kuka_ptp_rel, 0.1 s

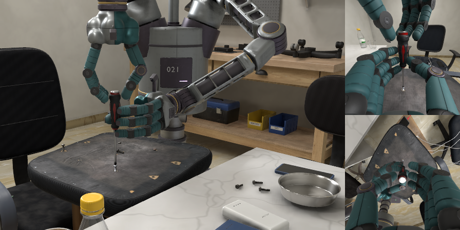R joints -2 56 -9 67 -14 57 91, 849 -246 223, 0 0 -100, 6 -100 0, 37, tips 0 -34 232, 37 31 234, 0 31 234, -37 31 235. L joints 32 103 41 90 120 43 -137, 827 -238 129, 75 -67 -1, -67 -75 0, 18, tips 0 26 232, 37 -26 234, 0 -21 235, -37 -15 235. Torso joints 175. Camera 2074 -177 461, -97 8 -25, 8 100 1

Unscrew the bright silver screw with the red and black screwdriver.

R: PTP_REL {A1 -0.85, A2 -0.03, A3 -2.36, A4 0.18, A5 3.08, A6 -0.41, A7 9.66}
L: GRIP(3.4)
